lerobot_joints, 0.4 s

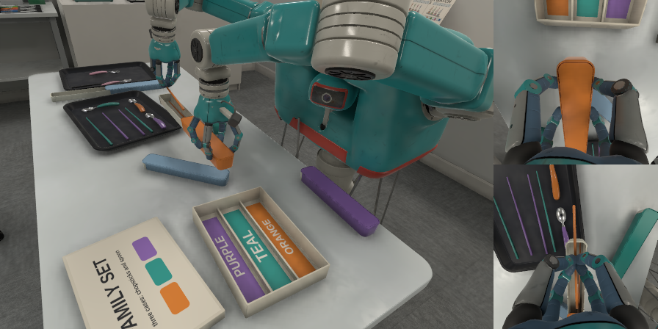R joints 87 82 -68 120 98 -97 -78, 407 -345 140, 0 -17 -99, -71 69 -12, 1, tips 0 -7 122, 7 0 122, 0 8 122, -8 0 123. L joints 115 25 -92 92 -69 73 130, 406 -25 98, -1 0 -100, 71 70 -1, 57, tips 0 35 123, 35 0 122, 0 -35 122, -35 0 122. Torso joints 299. Base. Camera 663 496 455, -45 -68 -57, -85 52 6
{"right_j1.pos": 86.6, "right_j2.pos": 82.4, "right_j3.pos": -68.1, "right_j4.pos": 120.0, "right_j5.pos": 97.7, "right_j6.pos": -97.5, "right_j7.pos": -78.2, "right_grip.pos": 1, "right_thumb_x.pos": 0.0, "right_thumb_y.pos": -6.7, "right_thumb_z.pos": 122.2, "right_index_x.pos": 7.4, "right_index_y.pos": 0.0, "right_index_z.pos": 122.2, "right_middle_x.pos": 0.0, "right_middle_y.pos": 7.9, "right_middle_z.pos": 122.5, "right_ring_x.pos": -8.2, "right_ring_y.pos": 0.0, "right_ring_z.pos": 122.9, "left_j1.pos": 114.6, "left_j2.pos": 25.2, "left_j3.pos": -92.4, "left_j4.pos": 92.4, "left_j5.pos": -69.0, "left_j6.pos": 72.6, "left_j7.pos": 129.9, "left_grip.pos": 45, "left_thumb_x.pos": 0.0, "left_thumb_y.pos": 35.0, "left_thumb_z.pos": 122.6, "left_index_x.pos": 35.3, "left_index_y.pos": 0.0, "left_index_z.pos": 122.1, "left_middle_x.pos": 0.0, "left_middle_y.pos": -35.1, "left_middle_z.pos": 122.1, "left_ring_x.pos": -35.3, "left_ring_y.pos": 0.0, "left_ring_z.pos": 122.2, "t1.pos": 299.3, "forward.pos": 0.0, "left.pos": 0.0, "turn_left.pos": 0.0}

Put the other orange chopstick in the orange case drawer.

{"right_j1.pos": 84.2, "right_j2.pos": 80.5, "right_j3.pos": -68.5, "right_j4.pos": 119.6, "right_j5.pos": 96.3, "right_j6.pos": -94.0, "right_j7.pos": -76.3, "right_grip.pos": 0, "right_thumb_x.pos": 0.0, "right_thumb_y.pos": 5.7, "right_thumb_z.pos": 114.6, "right_index_x.pos": -12.1, "right_index_y.pos": 0.0, "right_index_z.pos": 108.7, "right_middle_x.pos": 0.0, "right_middle_y.pos": -13.1, "right_middle_z.pos": 108.5, "right_ring_x.pos": 12.4, "right_ring_y.pos": 0.0, "right_ring_z.pos": 108.4, "left_j1.pos": 114.6, "left_j2.pos": 25.4, "left_j3.pos": -92.4, "left_j4.pos": 92.5, "left_j5.pos": -69.0, "left_j6.pos": 72.4, "left_j7.pos": 129.9, "left_grip.pos": 33, "left_thumb_x.pos": 0.0, "left_thumb_y.pos": 9.3, "left_thumb_z.pos": 112.7, "left_index_x.pos": -2.7, "left_index_y.pos": -3.0, "left_index_z.pos": 103.2, "left_middle_x.pos": 2.0, "left_middle_y.pos": 1.9, "left_middle_z.pos": 103.7, "left_ring_x.pos": 1.7, "left_ring_y.pos": -3.0, "left_ring_z.pos": 104.2, "t1.pos": 299.3, "forward.pos": 0.0, "left.pos": 0.0, "turn_left.pos": 0.0}
